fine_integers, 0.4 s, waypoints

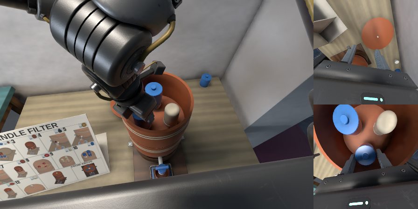R 339 8 336, 14 -14 -98, -70 -71 0, 60. L 540 131 262, 0 0 -100, 79 -62 0, 54. Base. Head -7 57. Camera 119 -9 716, 54 -7 -84, -13 -99 0
33888,776,33577,28286,-11554,2841,6030,53999,13067,26154,28226,13727,30,5440,0,0,0,-1308,10000

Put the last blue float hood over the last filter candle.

33898,791,34682,28287,-11548,2843,6996,54007,13055,26150,28227,13727,29,5440,0,0,-2,-1303,10000
